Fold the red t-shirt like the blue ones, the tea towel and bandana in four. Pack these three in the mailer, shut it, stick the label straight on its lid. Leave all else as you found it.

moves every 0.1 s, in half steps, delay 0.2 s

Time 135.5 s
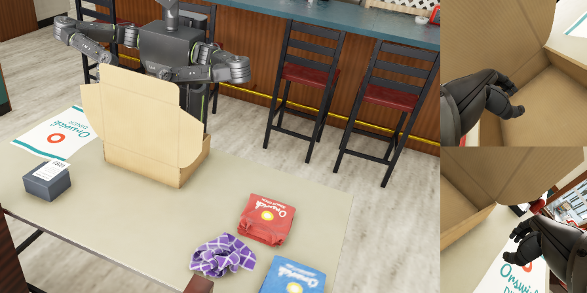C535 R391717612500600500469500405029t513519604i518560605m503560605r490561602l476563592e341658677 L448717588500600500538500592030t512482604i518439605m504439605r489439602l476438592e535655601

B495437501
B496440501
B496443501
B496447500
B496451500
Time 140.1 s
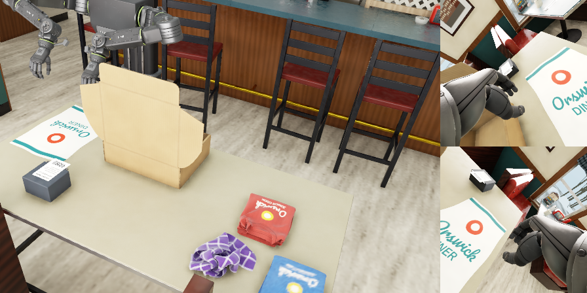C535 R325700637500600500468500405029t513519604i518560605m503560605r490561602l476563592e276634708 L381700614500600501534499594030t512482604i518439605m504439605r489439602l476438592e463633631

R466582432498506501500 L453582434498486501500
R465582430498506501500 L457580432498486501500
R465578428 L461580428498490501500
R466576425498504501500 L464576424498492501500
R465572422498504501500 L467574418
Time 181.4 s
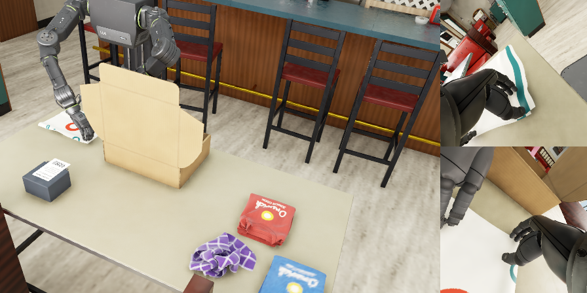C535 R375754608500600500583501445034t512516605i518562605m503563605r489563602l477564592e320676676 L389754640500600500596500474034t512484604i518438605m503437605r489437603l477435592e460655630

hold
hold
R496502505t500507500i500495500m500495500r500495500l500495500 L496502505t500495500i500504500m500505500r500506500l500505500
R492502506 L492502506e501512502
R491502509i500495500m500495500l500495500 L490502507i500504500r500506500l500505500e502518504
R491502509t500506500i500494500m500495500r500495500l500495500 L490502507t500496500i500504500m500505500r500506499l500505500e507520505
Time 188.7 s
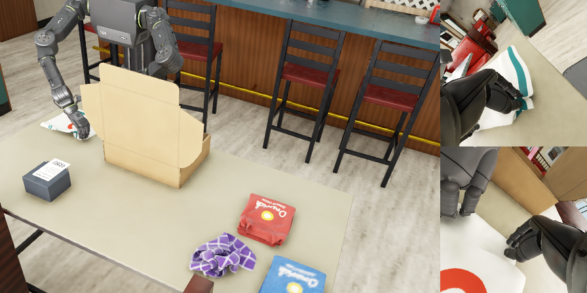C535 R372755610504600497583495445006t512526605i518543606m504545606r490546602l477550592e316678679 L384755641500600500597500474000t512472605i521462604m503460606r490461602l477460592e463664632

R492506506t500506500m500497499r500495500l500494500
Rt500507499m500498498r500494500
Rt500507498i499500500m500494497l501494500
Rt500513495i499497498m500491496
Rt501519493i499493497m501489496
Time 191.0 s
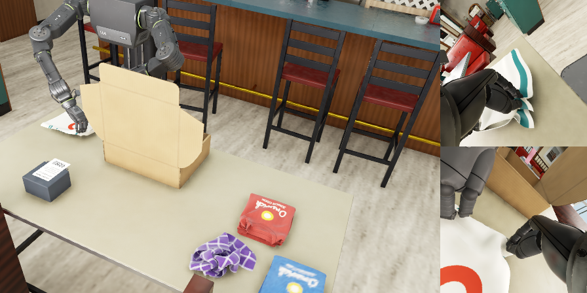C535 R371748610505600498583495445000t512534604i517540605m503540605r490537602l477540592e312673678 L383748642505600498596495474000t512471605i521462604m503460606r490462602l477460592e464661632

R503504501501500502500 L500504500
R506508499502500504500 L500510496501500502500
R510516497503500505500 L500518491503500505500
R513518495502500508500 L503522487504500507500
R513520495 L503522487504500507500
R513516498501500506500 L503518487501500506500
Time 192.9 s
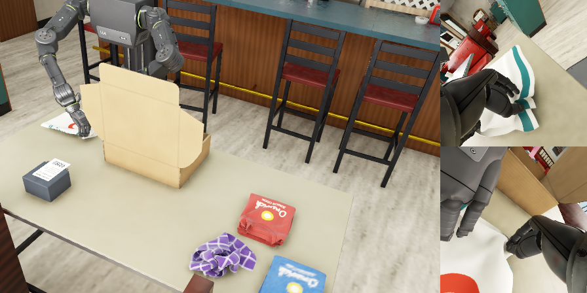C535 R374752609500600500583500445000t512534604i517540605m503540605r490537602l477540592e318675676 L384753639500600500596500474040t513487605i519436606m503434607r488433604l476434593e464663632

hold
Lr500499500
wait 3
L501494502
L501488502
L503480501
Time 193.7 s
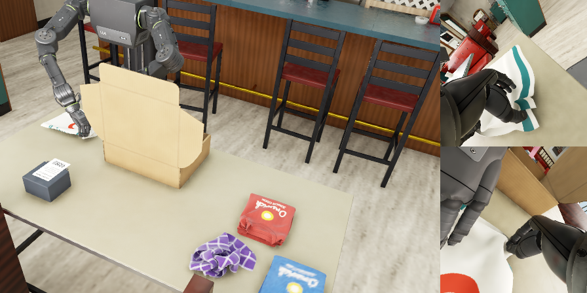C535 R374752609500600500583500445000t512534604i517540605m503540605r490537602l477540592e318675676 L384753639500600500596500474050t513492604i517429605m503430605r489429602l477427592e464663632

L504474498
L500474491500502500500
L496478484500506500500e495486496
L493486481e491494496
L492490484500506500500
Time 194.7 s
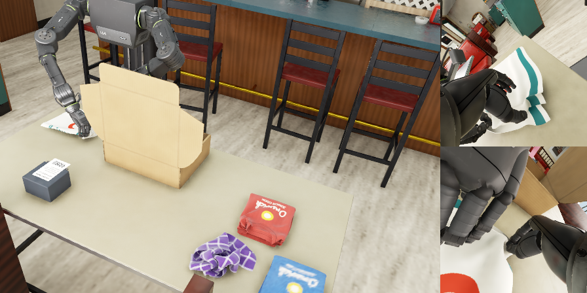C535 R374752609500600500583500445000t512534604i517540605m503540605r490537602l477540592e318675676 L383747635500600500595500470050t513492604i517429605m503430605r489429602l477427592e465660632

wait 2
L499502498500502500500t500496500i500503500m500503500r500503500l500503500
L499508494501502502500i500502500m500501500r500504500l500504500
L500516491502504504500t500490500i500505500m500502500
L500526491502506504500t500499500i500501500
L499530494t500493500i500504500m500503500
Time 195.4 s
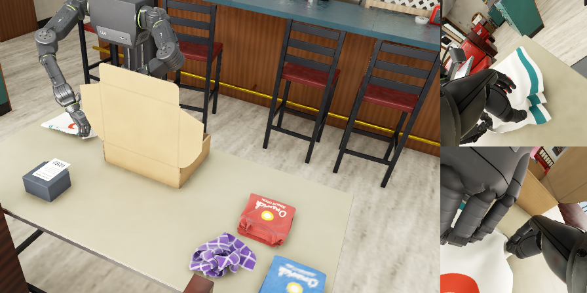C535 R374752609500600500583500445000t512534604i517540605m503540605r490537602l477540592e318675676 L383748634499600500595501470046t513490604i517431605m503431605r489431602l477430592e465661632

L499534498t500503500i500501500m500502500
L499530503
L499524503
hold
hold
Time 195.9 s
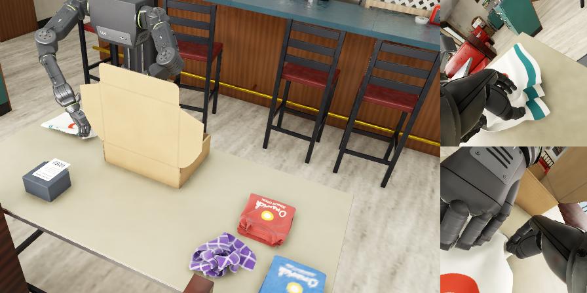C535 R374752609500600500583500445000t512534604i517540605m503540605r490537602l477540592e318675676 L383754632498600501594502467040t513486604i517434605m503434605r489433602l477431592e464667633

hold
hold
L497502504t500495500i500505500m500505500r500505500l500505500
L494502505
L490502507r500505500l500505500
L490502507i500504500m500505500r500505500l500505500
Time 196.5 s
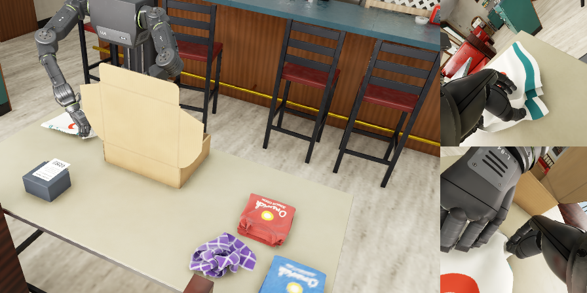C535 R374752609500600500583500445000t512534604i517540605m503540605r490537602l477540592e318675676 L383755632498600501594502467040t513487604i517435605m503434605r489434602l477432592e464668633

L490502507t500496500i500504500m500505500r500505500l500505500
L492502506i500504500r500505500l500505500
L492502506i500504500m500505500r500505500l500505500
L492502506t500496500i500504500m500504500r500505500l500505500
L490502507i500504500m500504500r500505500l500505500
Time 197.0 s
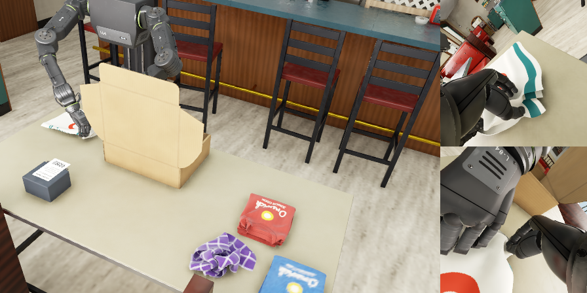C535 R374752609500600500583500445000t512534604i517540605m503540605r490537602l477540592e318675676 L382755633498600501594502467029t512483604i517442605m503442605r489442602l477441592e462668633

L490502507t500496500i500504500m500505500r500505500l500505500
L492502506t501496500i500504500r500505500l500505500
L492502506t501496500i500504500m500504500r500505500l500505500e489500496
L491502505t501496500i500504500m500504500r500505500l500505500e489498496
L492502506t500496500i500504500m500504500r500505500l500505500
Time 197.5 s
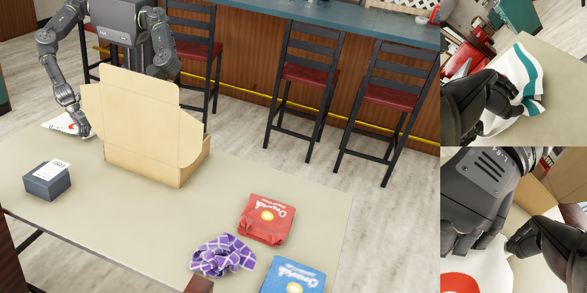C535 R374752609500600500583500445000t512534604i517540605m503540605r490537602l477540592e318675676 L380755634498600501594502467019t512480604i517448605m503449605r489449602l477448592e461668632

L492502506t500496500i500504500m500504500r500505500l500505500
Lt500496500i500504500m500504500r500505500l500505500
L496502505t500496500i500504500m500504500r500506500l500505500
Lt500495500i500504500m500504500r500505500l500505500
Lt500496500i500505500m500505500
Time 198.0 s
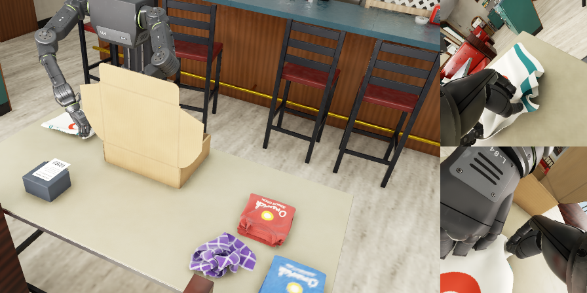C535 R374752609500600500583500445000t512534604i517540605m503540605r490537602l477540592e318675676 L379755634498600501594502467009t512476604i517454605m503455605r489457602l476456592e459667632

L499502503t500499500i500505499m500505500
Li500506499m500506500
Lt501491499i500504499m501502499
Lt501483496i499507497m501503498
Lt502476493i499510496m501505497
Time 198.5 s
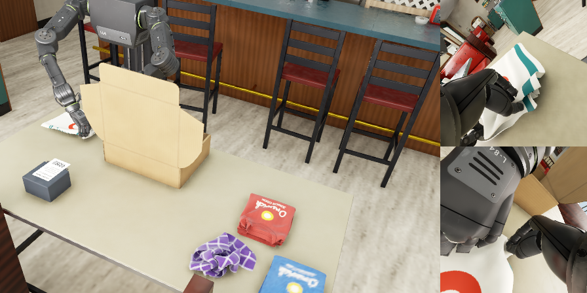C535 R374752609500600500583500445000t512534604i517540605m503540605r490537602l477540592e318675676 L378755634498600501594502467007t512478605i518457606m503459606r489461602l476460592e459667632

Lt502476492i499512495
hold
hold
R497496504 L500498504t502477492i496512495m501508496
R495490503499500498500 L498492505499500498500
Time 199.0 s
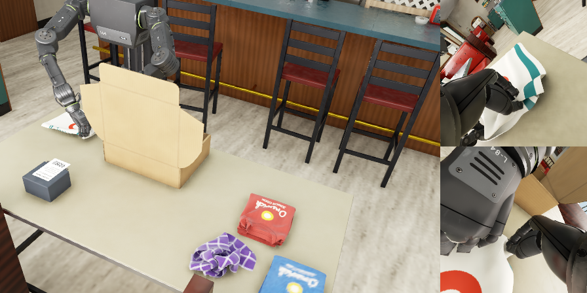C535 R374752609500600500583500445000t512534604i517540605m503540605r490537602l477540592e318675676 L378755634498600501594502467004t512474605i520458606m503458606r489461602l476460592e459667632

R489484505498500496500 L496482505498498496500
R486478507497500495500 L494472505496496493500t503477492
R485476510497500495500 L494466505495496491500
R485474510497500495500 L494462505495496491500
R488478508497500495500 L495466507496496493500e495474494
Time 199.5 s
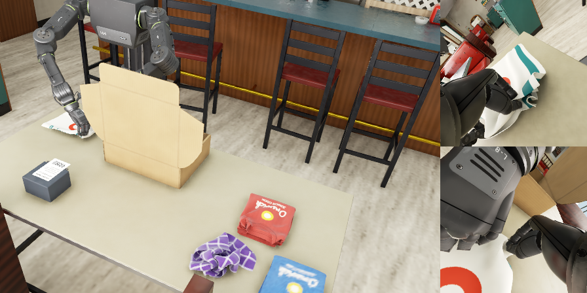C535 R372750610501600499583498445000t512534604i517540605m503540605r490537602l477540592e314673677 L378752634500600500595500468000t511472605i515460605m503460606r489461602l476460592e458663630

R490482507 L496474506e499490498
L497484504498498496500e500498500
R496494505501500497500 Le500500500
L499496503
hold
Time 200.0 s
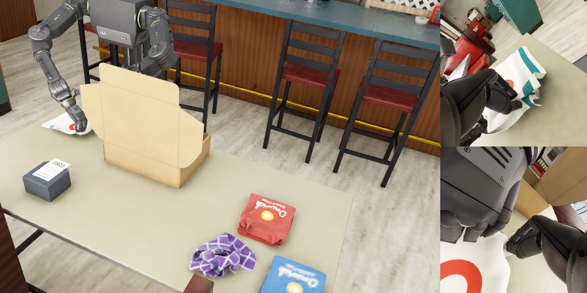C535 R371747610504600498583495445000t512534604i517540605m503540605r490537602l477540592e311672678 L377747635504600498595496470000t511472605i515460605m503460606r489461602l476460592e457659629

R500498504
hold
hold
R497494504 L497496504
R494486505499500498500 L492492506499500498500
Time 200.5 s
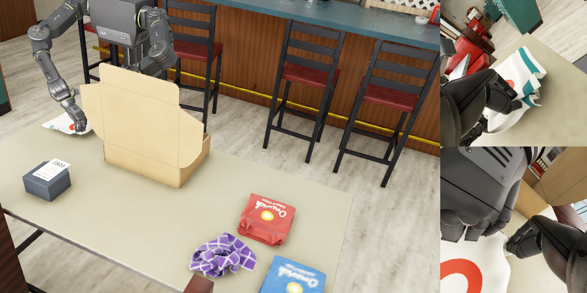C535 R370747611505600498583495445000t512534604i517540605m503540605r490537602l477540592e311672679 L377747635505600498595495470000t511472605i515460605m503460606r489461602l476460592e457659629

R484474508498500496500 L485484510497500495500
R475464513496500493500 L479478515498500492500
R463454519495500491500e447480525 L470474520496500488500
R454450524494498488500e439482534 L463472524495500489500
R445452528493498486500 L455474527493500486500
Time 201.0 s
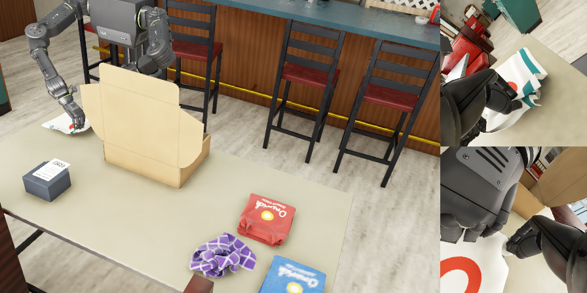C535 R368743612507600497583492445000t512534604i517540605m503540605r490537602l477540592e307671680 L375745636507600497595492470000t511472605i515460605m503460606r489461602l476460592e455657629

R438458529494500483500 L452476529493500486500
R433466532494500483500 L450480530492500484500
R431472533494500483500 L450484530492500484500
R430480534494500483500 L452488529492500484500
R430486534493500481500 L452492529493500481500
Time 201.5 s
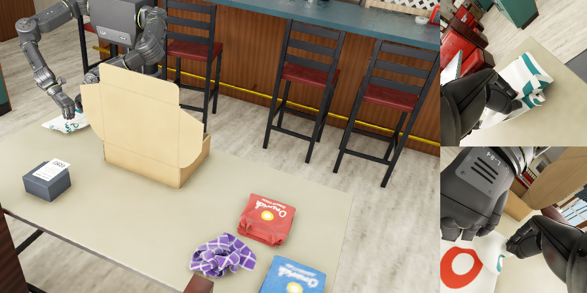C535 R357734616517598492582482446000t512534604i517540605m503540605r490537602l477540592e294669688 L367740641517598493594481471000t511472605i515460605m503460606r489461602l476460592e444653627

R430498534493500481500 L454498528493500481500
R430508534493500481500 L455504527493500481500
R430520531493500481500e481544559 L456510524491500482500
R433530532493500481500e488544556 L460516523491500482500
R438536529491500482500 L462520522491500482500e429528520
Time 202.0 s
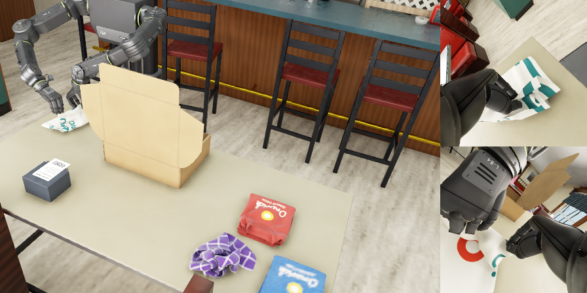C535 R343733623529595488579469447000t512534604i517540605m503540605r490537602l477540592e285676703 L357739646529595488591468472000t511472605i515460605m503460606r489461603l476460592e429652627

R440542528490500480500 L464524523491500482500e433534523
R445550524490500480500 L468530521490500480500e439546526
R451556523491500478500 L472536519489500479500e441552530
R461556520492500479500m501496498 L477538516490500480500
R469554518493500481500t503514494 L482538514492500484500
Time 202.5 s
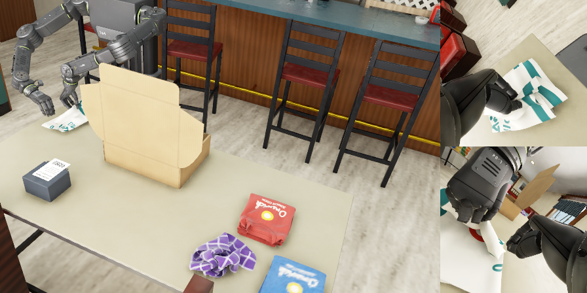C535 R330742628543588481573454450000t512536603i517541605m503538604r490538602l477540592e284687714 L349745650543588481585453475000t511472605i515460605m503460606r489461603l476460592e412659633

R480540513494500488500i500491496m501499498r500504500l500502500 L488530508494500488500
R488528508495500491500l500504500e529532499 L494522505495500491500
R496516505r500504500
Rt502510496i499493497m500498499
Rt501500499i499498499m499501500
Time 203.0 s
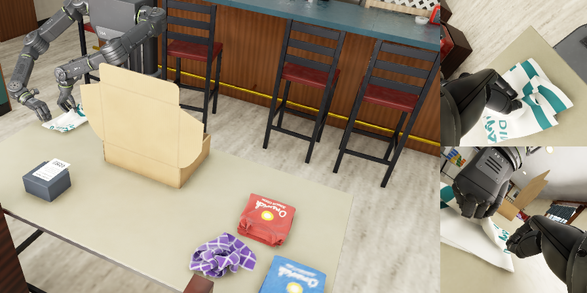C535 R325750630552583478568445452000t512536603i518541605m504540604r490541602l477543592e290695715 L346750651551583478580445477000t511472605i515460605m503460606r489461603l477460592e405664637

Rt500499500i499499500m499501501
hold
hold
hold
Ri500498499
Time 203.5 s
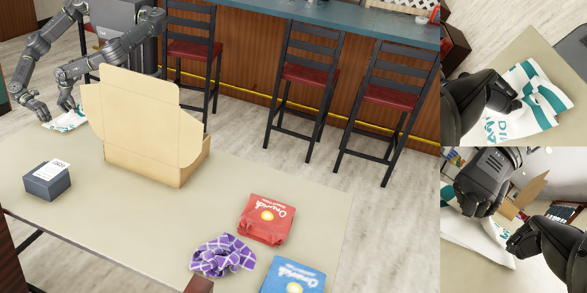C535 R325751630552583478568445452000t512534603i518542606m503541605r490542602l477544592e290695715 L346751651551583478580444477000t511472605i515460605m503460606r489461603l477460592e405664637

R504498500 L506500499
Rt501503500i500497499
hold
hold
L503498501
hold
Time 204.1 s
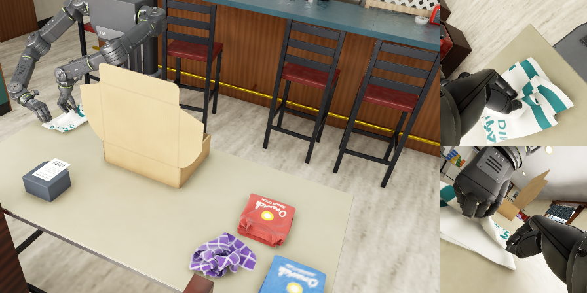C535 R325751630552583478568445452000t512534604i518542605m503541605r490542602l477544592e290695715 L347751651551583478580444477000t511472605i515460605m503460606r489461603l477460592e405664637

hold
R501496502501500502500 L503498501501500502500
R498494501503500505500 L503498501503500505500
R494490501504500512500 L503498501506500512500
R489486501505502515500 L504500500508500521500
R485480501508502521500 L504500500511500526500
R480478501510500524500 L504500500514500531500
R480478501510500524500 L504500500514500531500
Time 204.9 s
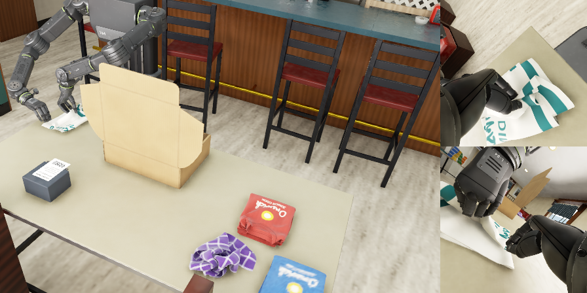C535 R324750630548585479570449451000t512534604i518542605m503541605r490542602l477544592e288693715 L347751651547586480583449476000t511472605i515460605m503460606r489461603l477460592e408665636

R480480501509500522500 L506500499513500529500
R486482503506500517500 L504500500509500522500
R492488502506500512500 L504500500505500515500
R496492502
L503500501502500504500
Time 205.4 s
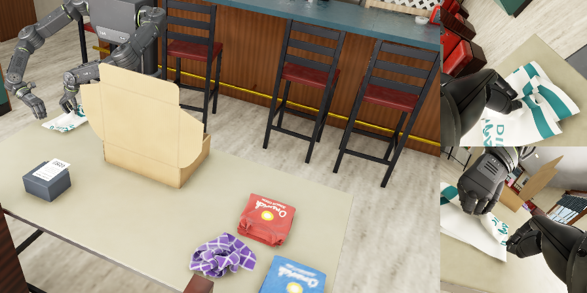C535 R319746630533593485577464447000t512534604i518542605m503541605r490542602l477544592e283686716 L347751651528595488591470472000t511472605i515460605m503460606r489461602l477460592e420668632

hold
hold
hold
Ri499498499 Ll500499500
Rt501497500i500503501m500505501r500505500l499505501 Lt502486496i502503499m500499499r499494501l499495501
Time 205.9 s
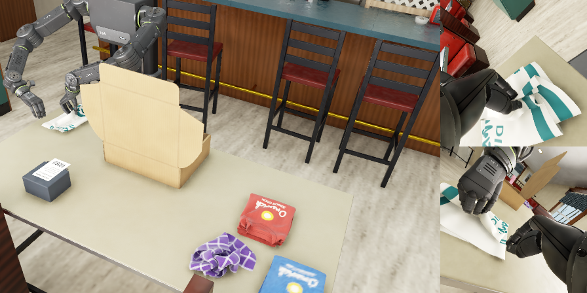C535 R319745630531594487578466447000t512534604i518542605m503541605r490542602l477544592e283685715 L347751651526596489592472471000t511472605i515460605m503460606r489461602l477460592e420668632

Rt501488501i500514502m500513501r499515501l498513501 Lt501501499i502489501m500488500r499485501l498486501
Rt501482500i501520500m500520500r500519500l498519500 Lt501512500i502478501m500479500r499478500l500477500
Rt500484500i500518499r500514500l499516500 Lt501515500i501479501r500481499
Ri500511498m501512499r501509499l501510499 Li500483499m500486499r501488499
Ri499506499r500505500l502505499 Lt500506500i500493499m500494500r501494499l501494499
Lt500501500i500498499
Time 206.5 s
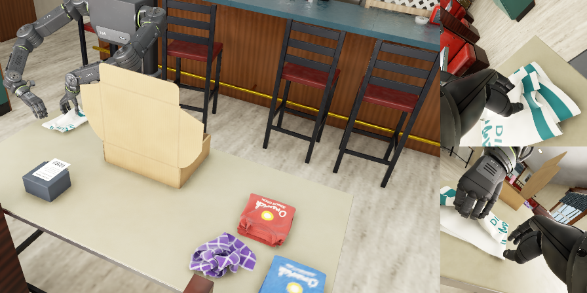C535 R319745630531594487578466447026t513520605i518558607m503558606r489559603l475561592e283685715 L347751651526596489592472471025t513480605i518443606m503442606r488442603l476440593e420668632

Rr500502500
hold
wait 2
R499496503499500503500 L499498503502500504500
R493494504500500504500 L496498506502500508500
R484490504503500510500 L489500510506500517500
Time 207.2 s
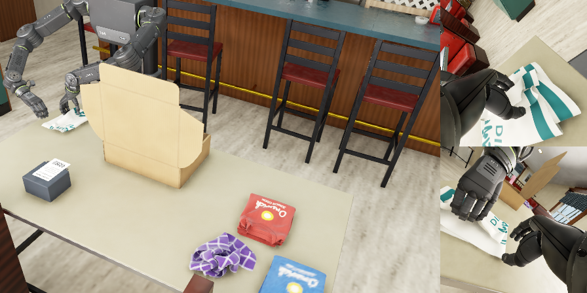C535 R319745630531594487578466447036t513515604i517563606m504564605r490564602l477565591e283685715 L347751651526596489592472471036t513485605i518436605m503436606r489436602l477435592e420668632

R474486506506500512500 L480500514509500522500
R463482510508500516500 L468502521512500528500
R451480514509500518500e480462501 L456502524512500528500e496524511
R442480518507500519500 L449504528510500524500
R438482520507500519500 L443500529508498521500
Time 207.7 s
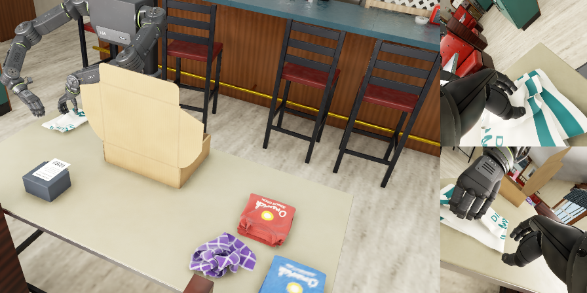C535 R314744631525596489580474446036t513515604i517563606m504564605r490564602l477565591e281683716 L342752653514599494594485470036t513485605i518436605m503436606r489436602l477434592e423671632

R445474519507502519500 L449490528506496517500
R456466516509506518500 L461474524505492513500
R474456511508510516500 L476456519503490510500
R488456506507512514500 L491442513501488506500
R504464503506510512500 L513438507501484502500
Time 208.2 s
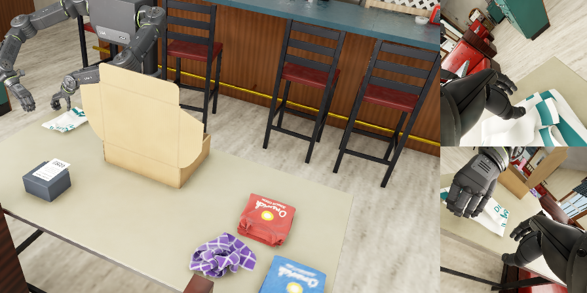C535 R302739635512599494582487444036t513515604i517563606m504564605r490564602l477565591e276675718 L332750659502600499596498472036t513485605i518436605m503436606r489436602l477434592e419675635

R511476499505510509500 L528440502500480500500
R518486495504508507500 L547450496500480500500
R524492494 L558460491500482500500
R526494494502504504500 L565470487500484500500e566486484
R529494492502504504500 L569476485500486500500e567484486
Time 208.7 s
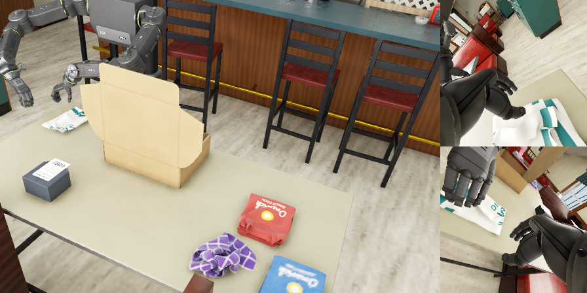C535 R303734635504600498578495437036t513515604i517563606m504564605r490564602l477565591e274669719 L336738659500600500599500485036t513485605i518436605m503436606r489436602l477434592e427672632

R528496493 L571480484500486500500
R529498492502502504500 L572484483500488500500
R530498494502502504500e504492482 L571486482500488500500
R530496494502504504500 L571488480502488499500
R530496494502504504500 L571490480502486499500
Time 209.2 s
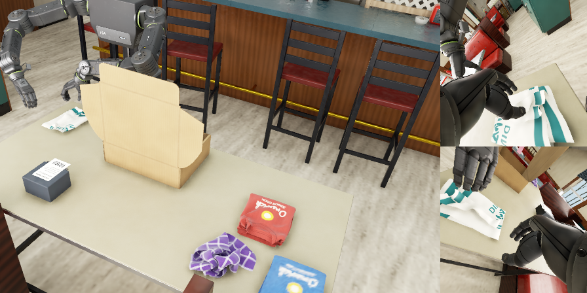C535 R308733633502600499577498436036t513515604i517563606m504564605r490564602l477565591e274669716 L350734655500600499600500494036t513485605i518436605m503436606r489436602l477434592e442670630

R530496494 L571492477502486499500
R530498494501502502500 L570496475500486500500
R530498494501502502500 L569498472500484500500
R532498493 L568498470499484498500
R534498492 L567498468499484498500
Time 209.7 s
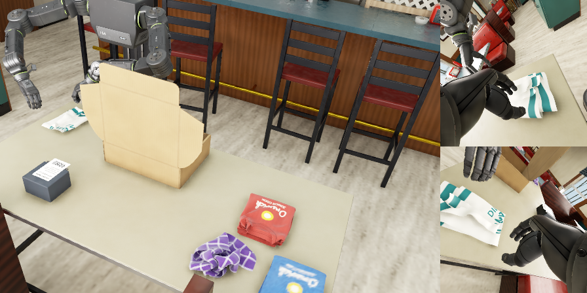C535 R313733632500600500575500434036t513515604i517563606m504564605r490564602l477565591e275668714 L362733651499600500600501503036t513485605i518436605m503436606r489436602l477434592e454669631

R534498492 L566500466499484498500e565482517
R532498493 L563500466500484500500e561480518
R530498494 L560500467500486500500
R527500495 L553500471500488500500
R521500496 L540500477500490500500
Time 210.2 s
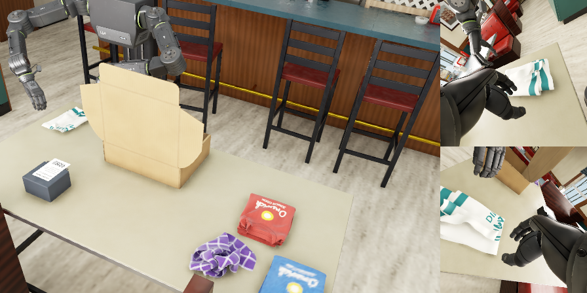C535 R320733630500600500575500434036t513515604i517563606m504564605r490564602l477565591e277668710 L376733643500600500599500515036t513485605i518436605m503436606r489436602l477434592e470666635

R514498497 L528498484
R508498498 L515498490
R504498500 L507498496499498498500
hold
hold
